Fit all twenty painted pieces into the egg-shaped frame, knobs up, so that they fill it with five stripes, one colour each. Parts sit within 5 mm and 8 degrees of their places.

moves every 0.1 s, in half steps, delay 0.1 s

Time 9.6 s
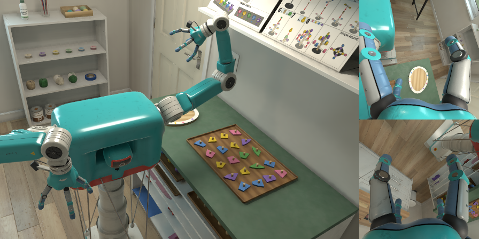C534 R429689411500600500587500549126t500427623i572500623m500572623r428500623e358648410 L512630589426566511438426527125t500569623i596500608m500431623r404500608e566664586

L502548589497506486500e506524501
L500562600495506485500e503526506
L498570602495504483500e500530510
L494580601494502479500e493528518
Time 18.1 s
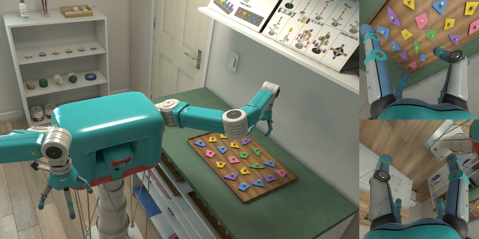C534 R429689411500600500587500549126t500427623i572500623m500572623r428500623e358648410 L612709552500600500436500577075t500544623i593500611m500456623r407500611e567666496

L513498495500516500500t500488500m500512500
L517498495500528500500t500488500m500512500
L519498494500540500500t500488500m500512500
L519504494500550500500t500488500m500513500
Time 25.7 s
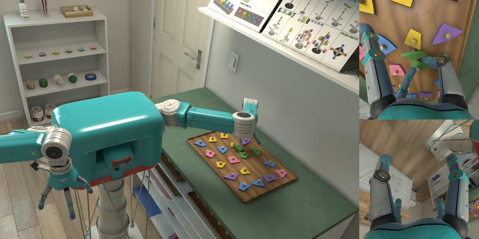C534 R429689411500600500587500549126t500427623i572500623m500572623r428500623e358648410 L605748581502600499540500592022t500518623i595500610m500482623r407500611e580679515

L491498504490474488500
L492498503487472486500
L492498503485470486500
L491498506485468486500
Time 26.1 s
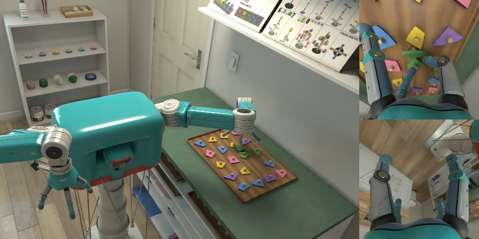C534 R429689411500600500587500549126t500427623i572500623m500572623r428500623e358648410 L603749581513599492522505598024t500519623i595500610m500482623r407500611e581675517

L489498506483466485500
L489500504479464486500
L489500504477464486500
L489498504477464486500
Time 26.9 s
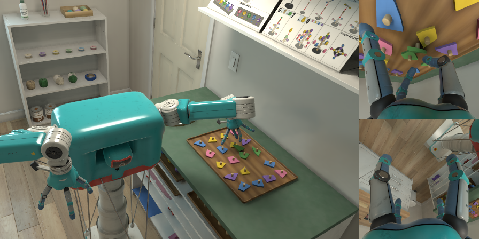C534 R429689411500600500587500549126t500427623i572500623m500572623r428500623e358648410 L600749582540588476474536590024t500519623i595500610m500482623r407500611e582667531

L491500504470468491500
L491498504470470491500
L491498504470472491500
L491500504470474493500
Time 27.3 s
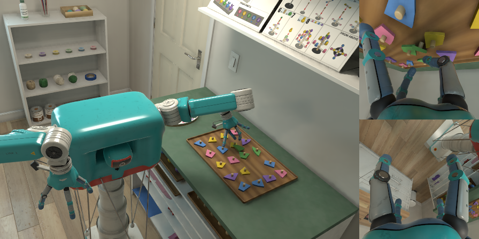C534 R429688411500600500587500549126t500427623i572500623m500572623r428500623e358648410 L598749583553579469458556571024t500519623i595500610m500481623r407500611e581664542

L491500504471478495500
L492500503473480495500
L492500503475482496500
L494498501477484496500
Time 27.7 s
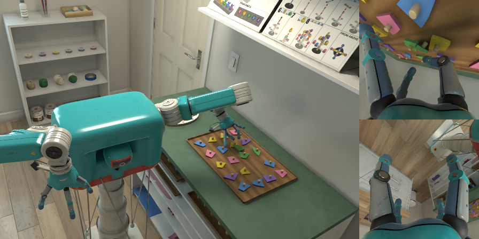C534 R429688411500600500587500549126t500427623i572500623m500572623r428500623e358648410 L597749583561570463451570552024t500519623i595500610m500481623r407500611e580663552

L494498503481486497500
L494498503483490497500
hold
hold
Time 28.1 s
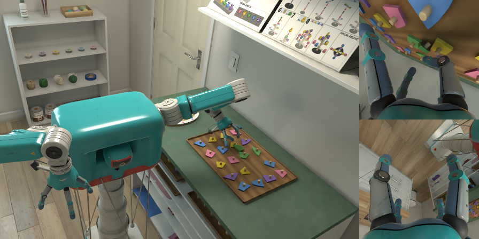C534 R429688411500600500587500549126t500427623i572500623m500572623r428500623e358648410 L596749584568561460448579533024t500519623i595500610m500481623r407500611e579663559

L500498500500500500500
hold
L500500500
L498506498500504500500
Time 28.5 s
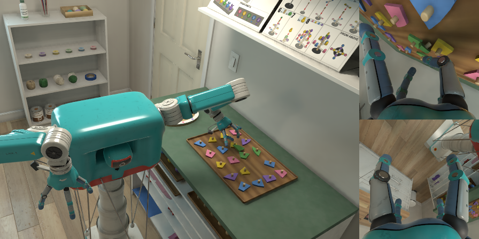C534 R429688411500600500587500549126t500427623i572500623m500572623r428500623e358648410 L596749584568561459448579531024t500519623i595500610m500481623r407500611e579663560

L495512497500512500500
L493518495500516500500
L491522496500518500500e490504534
L491522494500518500500e488500535
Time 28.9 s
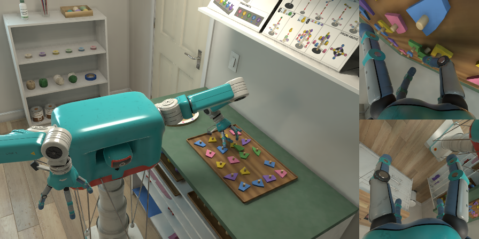C534 R429688411500600500587500549126t500427623i572500623m500572623r428500623e358648410 L594752583565561454451579536024t500519623i595500610m500481623r407500611e578664563

L493518493500514500500e489498528
L502514491e493498518
L510512490e496498509
L513510492e497494505
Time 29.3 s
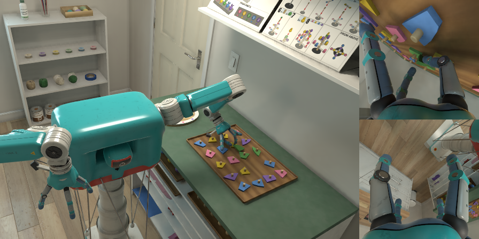C534 R429688411500600500587500549126t500427623i572500623m500572623r428500623e358648410 L594757581561561448454580540024t500519623i595500610m500481623r407500611e576664569

L511506492t500496500m500505500e497496505
L507504495
L504502497t500496500m500505500
L502500498t500496500m500506499
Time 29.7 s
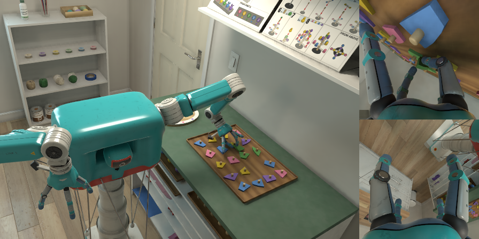C534 R429688411500600500587500549126t500427623i572500623m500572623r428500623e358648410 L596758579561561449454580540017t500516623i595500610m500485623r407500611e575664570

Lt500496500m500506499
Lt500496500m500505500
Lt500496500m500505500
Lt500495500m500505500
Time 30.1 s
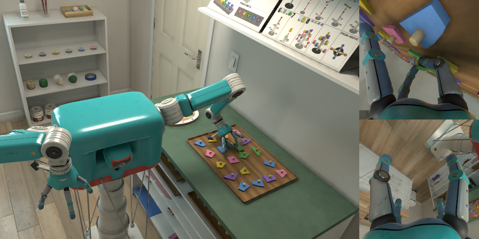C534 R429688411500600500587500549126t500427623i572500623m500572623r428500623e358648410 L596759579561561449454580540008t500511623i595500610m500490623r407500611e575664570

Lt500498499i501500499m500504498
L500490502t500494496i499500500m500511493r498500499
L500480502t500490493i497500503m500517488r501500501
L500468500t500488492i495500504m500517488r504500503
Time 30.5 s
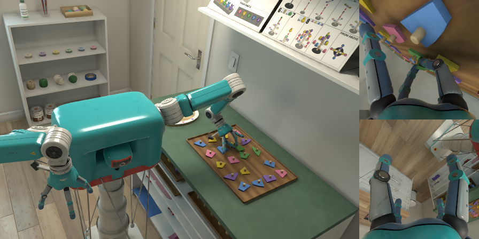C534 R429688411500600500587500549126t500427623i572500623m500572623r428500623e358648410 L596757579561561449454580539005t500510623i593500611m500492623r407500611e575664569

L500458498500502500500t500488493i495500504m500516490r506500505
L500450500i495500504
L498450500i495500503r506500504
L500458502r504500503
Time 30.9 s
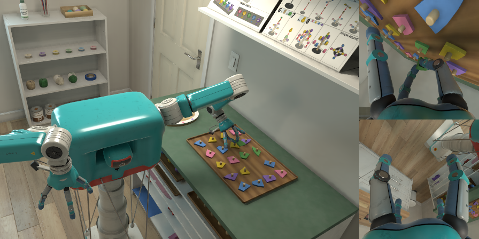C534 R429688411500600500587500549126t500427623i572500623m500572623r428500623e358648410 L596750579560561448454579540004t500510622i589500615m500493622r411500615e577661562

L500470502
L500480500i496500503r503500502
L500486498502500500500i494500503r501500500
L504488491516502501500
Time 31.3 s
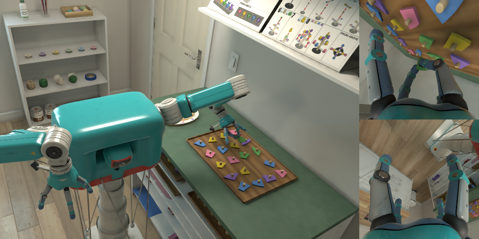C534 R429688411500600500587500549126t500427623i572500623m500572623r428500623e358648410 L596743578560561448454579540004t500510622i584500618m500493622r416500618e577658557

L509490482531504502500i499500500r501500500
L513490473543506504500i498500501r504500502
L515492469550508507500i496500502r506500503
L516494465553510511500
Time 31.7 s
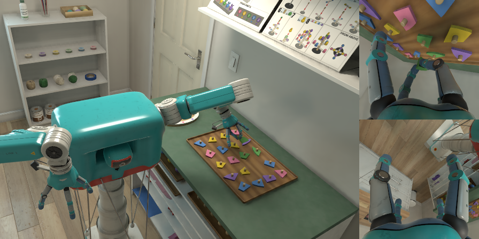C534 R429688411500600500587500549126t500427623i572500623m500572623r428500623e358648410 L599741574557574463454565560004t500510622i580500620m500493622r418500619e578655543

L518496464555512512500i497500501r504500502
L518496464557514512500r504500502
L519498462557514514500
L519500462558514518500
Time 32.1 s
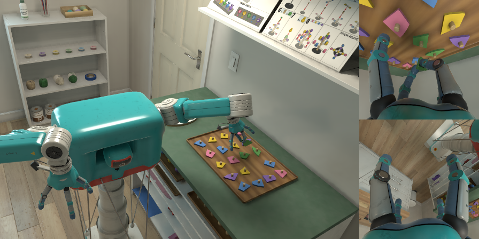C534 R429689411500600500587500549126t500427623i572500623m500572623r428500623e358648410 L602741567547588492457531585004t500510622i575500622m500493622r423500621e573655514

L521502460559516520500
L521504460557516522500
L521506460557516524500
L521506461555516524500
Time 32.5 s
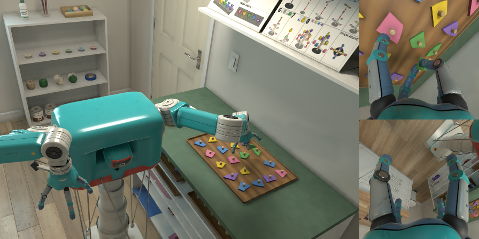C534 R429689411500600500587500549126t500427623i572500623m500572623r428500623e358648410 L607743559534590527466485593004t500510622i576500622m500493622r425500622e560665487

L521508461554514527500e446592441
L519510462550512529500e451606452
L520512464548512530500
L518512466546510530500
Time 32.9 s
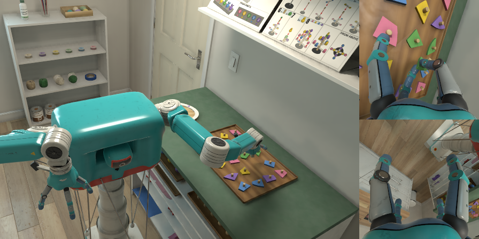C534 R429689411500600500587500549126t500427623i572500623m500572623r428500623e358648410 L611745551520579558483445582004t500510622i576500622m500493622r425500622e548684474

L517512468544508529500
L513516473537506526500
L510516478531506523500
L506516489517504515500
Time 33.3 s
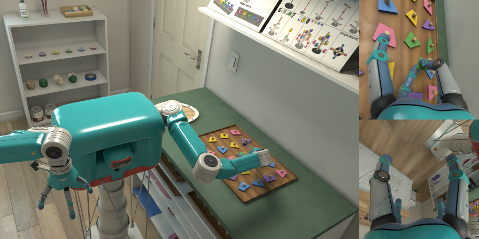C534 R429688411500600500587500549126t500427623i572500623m500572623r428500623e358649410 L614748545510561579502421561004t500510622i576500622m500493622r425500622e544704473

L502516498
L500518502
L498522502
L498514502
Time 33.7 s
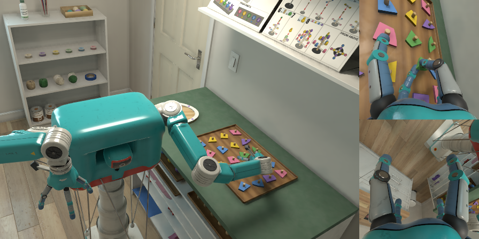C534 R429688411500600500587500549126t500427623i572500623m500572623r428500623e358649410 L615752544508557582506418557004t500510622i576500622m500493622r425500622e544710474

hold
hold
L500514500
L500528502
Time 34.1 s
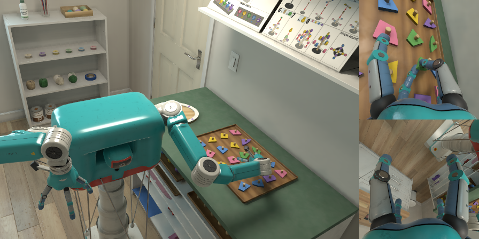C534 R429689411500600500587500549126t500427623i572500623m500572623r428500623e358649410 L615753544508557581506418557004t500510622i576500622m500493622r425500622e544711475

L498528502
L498516502
L498510500
L500506500t500491495m500512493
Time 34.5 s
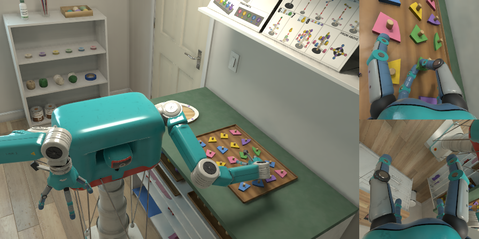C534 R429689411500600500587500549126t500427623i572500623m500572623r428500623e358649410 L615759544508557581506418557004t500510622i576500622m500493622r425500622e543714476

Lt500497499m500504498
Lt500501500m500499500
Lt500502500m500498500
Lt500503500m500497500
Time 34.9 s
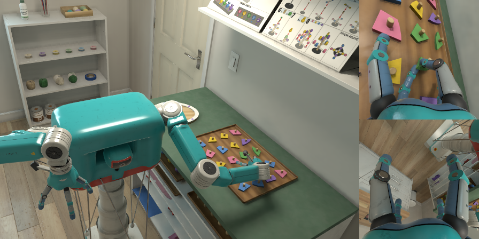C534 R429689411500600500587500549126t500427623i572500623m500572623r428500623e358649410 L615760544508557581506418557007t500511623i576500622m500491623r425500622e543715476

Lt500504500m500497500
Lm500497500
L498498502t500501500i506500497m500496500r494500497
Lt500501500i511500494r488500494
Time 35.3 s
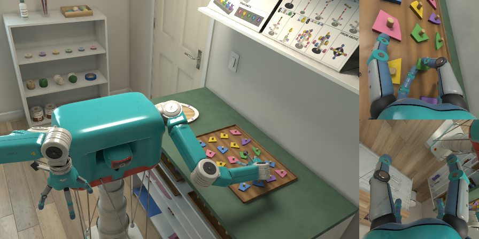C534 R429689411500600500587500549126t500427623i572500623m500572623r428500623e358649410 L615760544508558581506418557014t500515623i576500622m500488623r425500622e544715476

Li512500493m500497500r488500493
Li511500493r489500493
L499498496i510500493r494500495
L499498492r494500495
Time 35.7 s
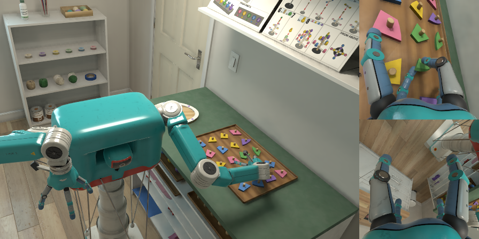C534 R429689411500600500587500549126t500427623i572500623m500572623r428500623e358649410 L615760544508558581506418557017t500515623i588500615m500485623r413500616e543715476

L498496490i506500496
L498496488i504500497r495500496
L497498486
L497498486i501500499
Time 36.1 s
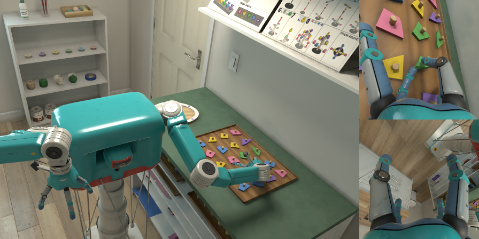C534 R429689411500600500587500549126t500427623i572500623m500572623r428500623e358649410 L614760542508558581506418557017t500515623i596500609m500485623r411500615e543715476

L497498486
L497498484r496500497
L496498480
L498496478e495492497
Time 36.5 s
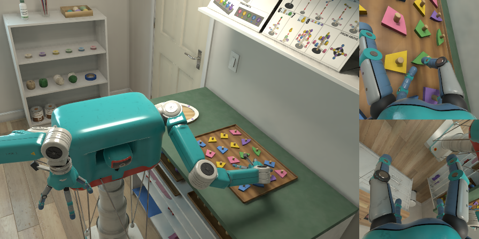C534 R429689411500600500587500549126t500427623i572500623m500572623r428500623e358649410 L614760539508557581506418557017t500515623i596500609m500485623r410500614e541715475

L498484478r497500497e495484495
L496470480t500502500m500498500r497500497
L498466488r497500497
L500466498498500500500r498500498
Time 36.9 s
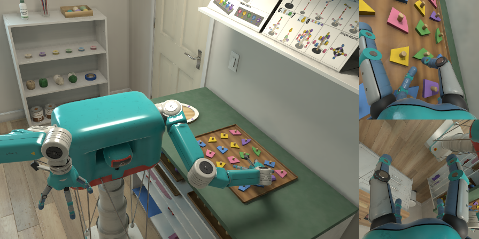C534 R429689411500600500587500549126t500427623i572500623m500572623r428500623e358648410 L614757534508557581506418557018t500516623i596500609m500484623r408500612e540712474

L502470510488500500500r496500496
L506474519476500502500
L509476527464500505500
L512476530456500504500
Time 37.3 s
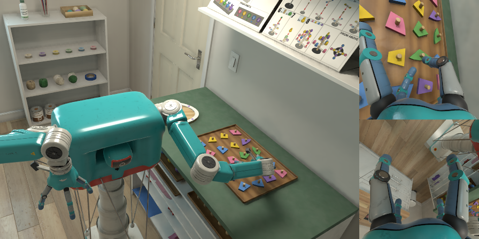C534 R429689411500600500587500549126t500427623i572500623m500572623r428500623e358648410 L614751535508565576507424564021t500517623i596500609m500483623r408500612e542705472

L512478532452500505500
L510482535450500505500
L510484535450500505500
L510486535450500505500e568408571
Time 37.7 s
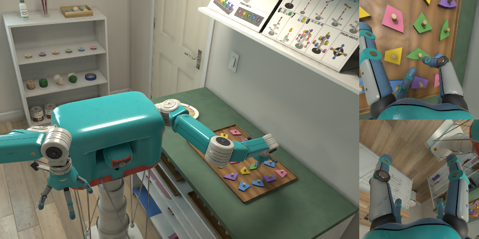C534 R429689411500600500587500549126t500427623i572500623m500572623r428500623e358648410 L617747542505589545509455589021t500517623i596500609m500483623r408500612e554685477

L512490534452500505500e564416582
L512492532454500504500e559436587
L509496529460500505500
L506500523468500504500
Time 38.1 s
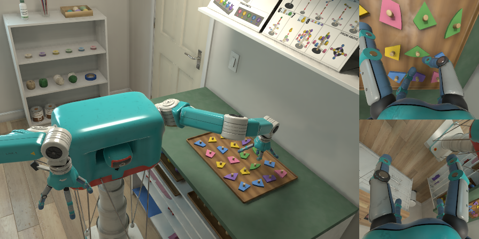C534 R429688411500600500587500549126t500427623i572500623m500572623r428500623e358648410 L619746548501599511510489599021t500517623i596500609m500483623r408500612e567668494

L505508513482500501500
L501512504
L500508500
hold
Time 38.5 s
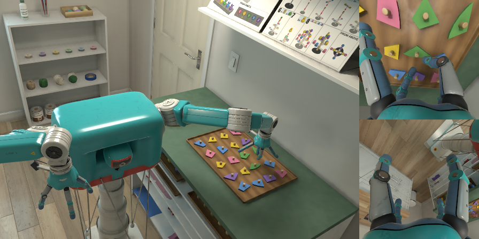C534 R429688411500600500587500549126t500427623i572500623m500572623r428500623e358648410 L620748549500600500510500599021t500517623i596500609m500483623r408500612e572665503

hold
L498498502
hold
hold
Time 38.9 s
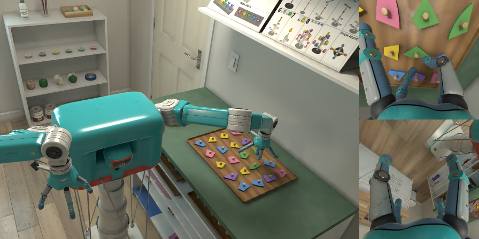C534 R429688411500600500587500549126t500427623i572500623m500572623r428500623e358648410 L620749549500600500510500599021t500517623i596500609m500483623r408500612e572666503

hold
hold
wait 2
L495522495500484500500
L492546491500472500500
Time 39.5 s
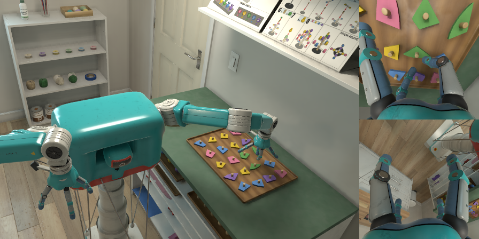C534 R429688411500600500587500549126t500427623i572500623m500572623r428500623e358648410 L620749549500600500509500600021t500517623i596500609m500483623r408500612e572666503

L495544493500480500500
L498530498500492500500
L498524502
L498522502t500496500m500503500
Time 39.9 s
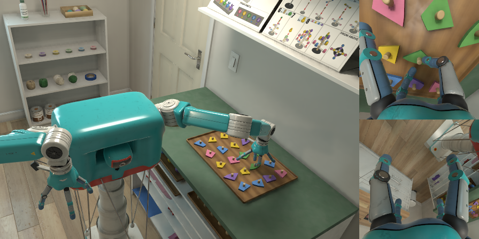C534 R429689411500600500587500549126t500427623i572500623m500572623r428500623e358648410 L619758548500600501497499600021t500517623i596500609m500483623r408500612e573671502

L500514502m500504500
L500506500t500496500
Lt500496500m500504500
Lt500496500m500504500
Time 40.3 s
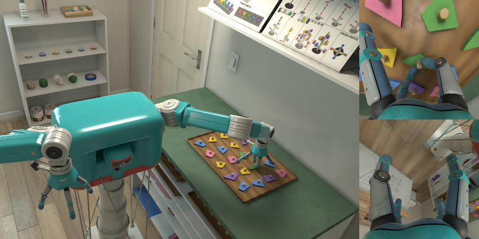C534 R429689411500600500587500549126t500427623i572500623m500572623r428500623e358648410 L619761548500600500497500600014t500513623i596500609m500486623r408500612e574673502

Lt500496500m500504500
Lt500495500m500505500
L498494502t500498499m500503498
L497482505t500495497i497500502m500509495r498500498
L493466507t500492494i495500504m500514491r501500501
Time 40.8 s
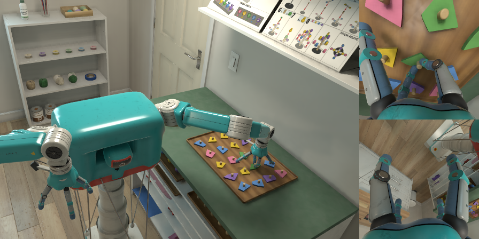C534 R429689411500600500587500549126t500427623i572500623m500572623r428500623e358648410 L619761548500600500497500600009t500510624i596500609m500488624r408500612e574673502

L479450516500504500500i495500504r503500503
L463442529500508500500t500491495i495500504m500513493r504500503
L440446548500514500500i495500504r504500503
L420458562500520500500t500490495i494500504m500513493r504500503
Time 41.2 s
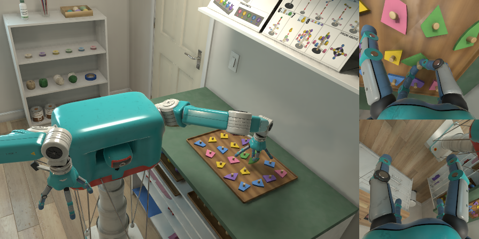C534 R429689411500600500587500549126t500427623i572500623m500572623r428500623e358648410 L615752551500600500500500600007t500510622i591500613m500490622r411500615e572666502

L406474572500528500500i494500504r504500503e496446533
L398488578500532502500t500490494i494500504m500515492r502500502e505452548
L395496580500534502500t500489494i494500503m500516491e511464557
L395496582500536502500i494500503m500517490e512470565
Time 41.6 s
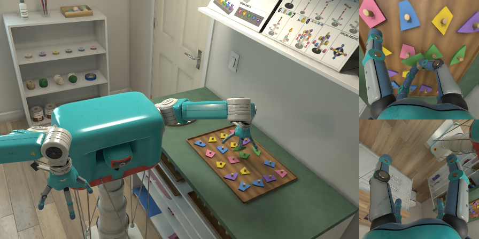C534 R429688411500600500587500549126t500427623i572500623m500572623r428500623e358648410 L596746566501600500518500598006t500509622i585500617m500490622r415500617e571655509

L395496580500540502500t500489493i494500503e513478573
L395498580500542502500i495500503
L397498580502542502500i496500502
L396498578500542502500
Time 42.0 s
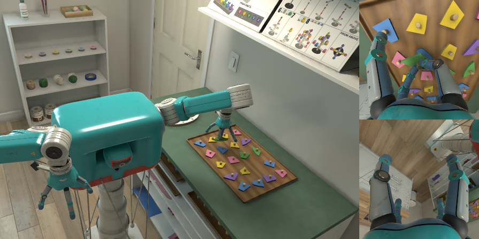C534 R429689411500600500587500549126t500427623i572500623m500572623r428500623e358648410 L573746583500600500545500589006t500509622i578500620m500490622r417500619e574649525

L394498578500544502500
L395498580500544500500
L397498580500542500500
L396498578500542502500
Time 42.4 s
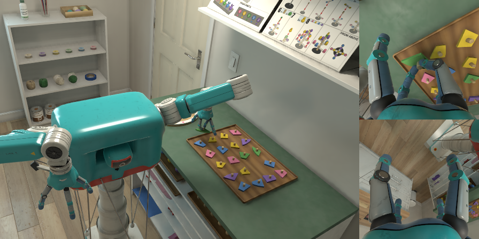C534 R429688411500600500587500549126t500427623i572500623m500572623r428500623e358648410 L550746600500600500570500571006t500509622i575500622m500490622r417500619e576651546

L395496580500542502500
L397496580500542500500
L397498580500540500500
L395500580502536502500
